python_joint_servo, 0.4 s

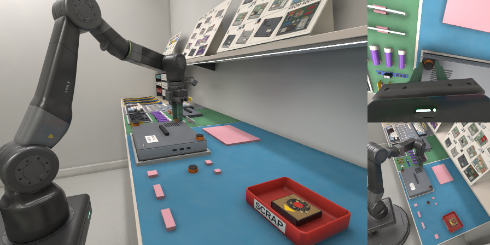R joints -34 32 72 0 76 -162, 533 243 65, 0 0 -100, 28 -96 0, 31. Torso joints 257. Base. Camera 322 -582 256, 27 93 -24, 96 -29 -3
arm.servo_j([-0.599, 0.567, 1.249, -0.004, 1.323, -2.822])
arm.gripper.move(0.031)
torso.move(0.257)
base.move(0.000, 0.000, 0.000)

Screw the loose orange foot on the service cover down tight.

arm.servo_j([-0.598, 0.567, 1.251, -0.001, 1.320, -1.888])
arm.gripper.move(0.020)
